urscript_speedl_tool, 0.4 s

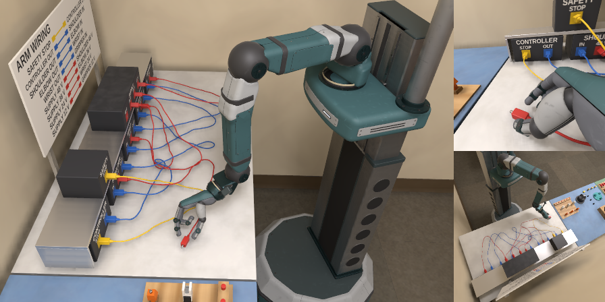R -105 984 748, -17 69 -71, -97 0 23, 18, tips 15 24 124, 15 70 126, 6 44 74. Base. Camera 1814, 1 66 75, 100 -1 0

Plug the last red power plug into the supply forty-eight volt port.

speedl(in_tool([-0.023, 0.000, 0.029, 0.00, 0.00, 0.00]), a=5)
rq_move(208)
set_thumb([0.000, 0.000, 0.000])
set_index([0.000, 0.000, 0.000])
set_middle([0.000, 0.000, 0.000])
set_base([0.000, 0.000, 0.000])
